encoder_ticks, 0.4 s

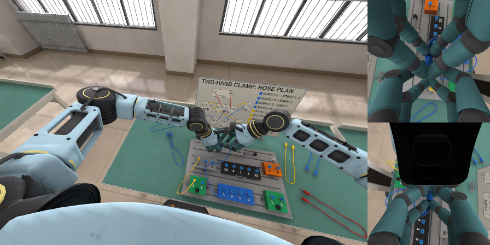R joints 55 60 -70 114 95 -64 40, 405 -119 267, -6 54 -84, 100 10 0, 0, tips 19 -3 132, 19 8 134, -19 7 132, -19 -7 132. L joints 78 21 -102 101 77 -47 87, 404 -91 232, 4 -50 -87, -100 -9 0, 6, tips 18 11 130, 19 -11 130, -19 -4 132, -19 6 132. Torso joints 887. Base. Camera 126 12 766, 58 11 -81, 18 -98 0
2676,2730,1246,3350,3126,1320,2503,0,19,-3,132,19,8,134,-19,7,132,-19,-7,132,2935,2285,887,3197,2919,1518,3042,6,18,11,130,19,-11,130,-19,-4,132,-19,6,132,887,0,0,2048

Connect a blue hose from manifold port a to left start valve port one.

2675,2730,1246,3350,3126,1321,2503,0,19,6,128,19,-8,126,-19,-4,127,-19,4,127,2935,2285,888,3197,2919,1519,3042,0,19,-3,123,17,10,119,-19,21,116,-19,-18,117,887,0,0,2048
